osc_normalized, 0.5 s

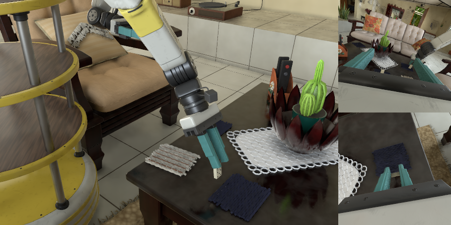R 700 -349 92, 38 -41 -83, -73 -68 0, 24. L 533 121 310, 75 -66 -7, -65 -75 9, 110. Camera 512 -971 588, 8 87 -49, 100 -8 1

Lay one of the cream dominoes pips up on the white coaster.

[-0.484, 0.384, -0.092, -0.220, -0.196, -0.119, 0.60, 0.000, 0.000, 0.000, 0.000, 0.000, 0.000, -1.00]
